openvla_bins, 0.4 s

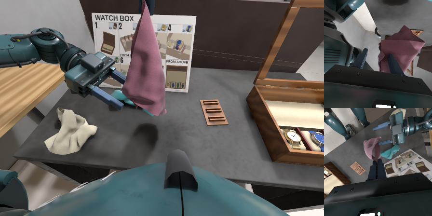R -29 -187 254, -18 71 68, -91 -39 17, 2. L -90 -31 341, 83 55 8, 40 -69 61, 58. Base. Head 6 49. Camera 429, 0 -66 -75

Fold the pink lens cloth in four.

128 128 128 128 128 128 0 131 130 128 128 128 128 132 128 128 128 128 128
